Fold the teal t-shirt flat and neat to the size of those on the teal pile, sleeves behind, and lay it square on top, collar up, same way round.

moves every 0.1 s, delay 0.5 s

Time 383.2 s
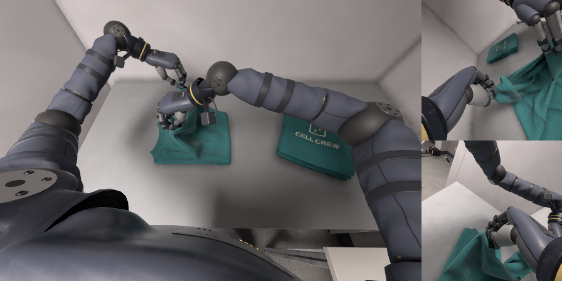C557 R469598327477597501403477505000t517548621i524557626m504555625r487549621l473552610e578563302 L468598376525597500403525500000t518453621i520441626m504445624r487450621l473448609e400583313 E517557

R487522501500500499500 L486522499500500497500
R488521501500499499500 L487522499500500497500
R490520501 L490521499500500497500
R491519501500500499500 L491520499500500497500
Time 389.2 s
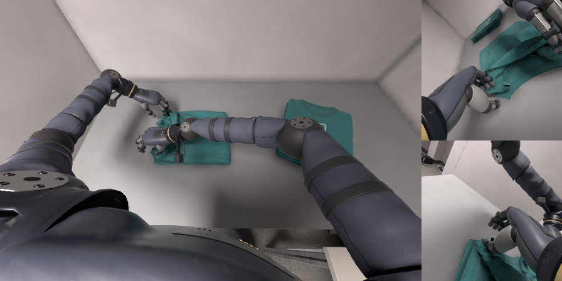C557 R440638327460592501408460503036t515521624i521572625m504573625r487573622l472575610e550575302 L439640376515599500401515499036t515479625i521428625m504428625r487427621l473426609e395590303 E517557

R494500500501500504500 L492501499500500504500
R496500500501500504500t500502500r500496500l500496500 L493499499500500503500t500498500i500501500m500502500r500502500l500501500
R499498500500500502500t500507499i500497500m500499500r500497500l500498500 L494497498500500502500
R500496501t500503500m500497500l500498500e501501500 L495495498500500502500t500497499m500500501r500504500l500504500
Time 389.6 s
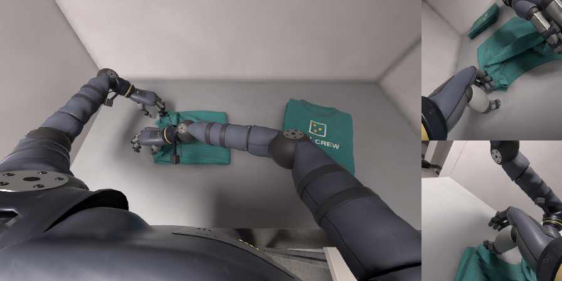C557 R435638327454589501411454503036t515521624i521572625m504573625r487573622l472575610e547582299 L434641376510599500401510499036t515479625i521428625m504428625r487427621l473426609e394589303 E517557

R500492501t500506499m500498500e502498501 L496491499t500492499i500503500m500501500r500502500l500502500
R500489501t500499500r500499500e503495503 L496487499500500501500t500497500i500503500m500503500r500502500l500503500
R501485502500500499500t500502500i500498500l500498500e503494504 L497484498t500494499m500503499l500501500
R501484502t501508498i500495499m500497499r500497500l500496500e504494503 L498483498500500501500t500501500m500501500
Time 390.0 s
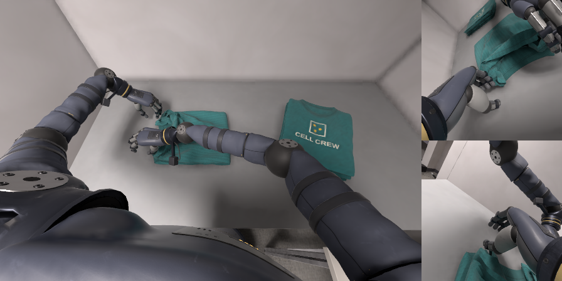C557 R432639327449586502414449502035t515522624i521572625m504573625r487572622l472574610e545588296 L430641375505600500400505499036t515479625i521428625m504428625r487427621l473426609e392588302 E517557

R501483502t500501500i500497500m500496500e503493504 L497481499500500502500t500497500i500502500m500501500r500502500l500502500
R501484502t500506499i500496499m500498500e503494503 L498483499t499502501i500501500r500500501l500501500
Rt499495502i500501501m500501501e502497501 L500490499t500497500i500502500m500502500r500502500l500501500
R500497500t500501500i500499500m500499500 Lt500501500i500501500m500502500
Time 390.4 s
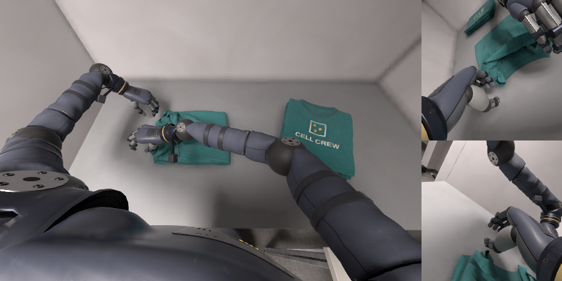C557 R432634328449586501414449503028t515527624i521569625m504570625r487570622l472572610e546587296 L427636375502600500400502499027t515473624i521431625m504431625r487431621l472429609e390586301 E517557

Rt500496501i500501501 Lt500501500
R500500500
R501500500500500499500i500501500m500499500 L500500499l500501500
R505497499500501498500e506497502 L500498498
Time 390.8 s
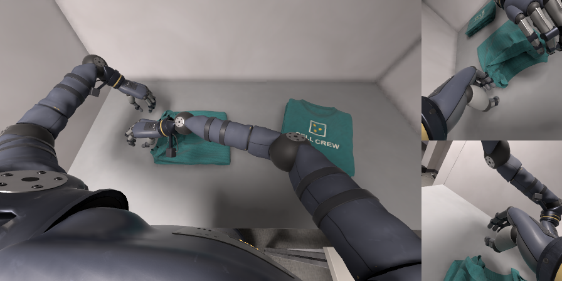C557 R432628329450586501414450503019t515531623i521565625m504568625r487567622l472569610e548585298 L426629374501600500400501499024t515472624i521433625m504432625r487432622l472431609e388583301 E517557

R510494499500502498500 L501496497500500501500m500501500
R517492499499503497500e519487507 L502494496500499501500
R522490497499504496500i500499500m500499500r500499500e524481508 L502493495500499501500t500498500r500501500l500501500
R527488496499505495500e526475509 L502491494500499502500t500494499i500503500m500501500
